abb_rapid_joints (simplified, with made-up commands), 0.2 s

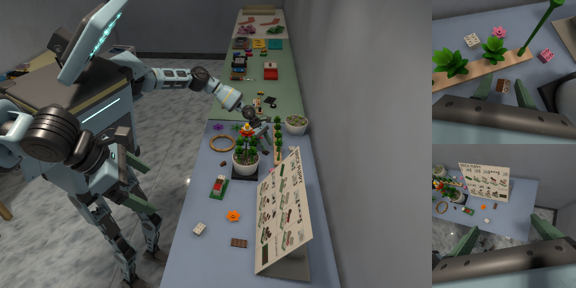R joints -15 142 35 88 -31 56 -24, 527 -245 1326, 40 41 -82, 71 -70 0, 110. L joints 72 64 -95 57 -53 23 -45, 542 583 830, 60 -11 -79, -20 -98 -2, 47. Torso joints 505. Base. Camera 855 -510 1753, -39 67 -63, 88 47 -3
T_ROB_R: MoveAbsJ [-15.3,141.9,34.7,88.4,-31.0,55.9,-24.2], v10, fine, tool0;
T_ROB_R: g_MoveTo 110.0;
T_ROB_L: MoveAbsJ [71.6,63.8,-95.4,56.7,-53.0,23.5,-44.8], v10, fine, tool0;
T_ROB_L: g_MoveTo 47.1;
Set_torso [505.1];
Set_base [0.0,0.0,0.0];

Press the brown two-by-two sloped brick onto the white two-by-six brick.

T_ROB_L: MoveAbsJ [68.6,63.0,-92.8,55.4,-50.5,23.1,-48.6], v80, fine, tool0;
Set_base [0.0,-0.1,0.0];
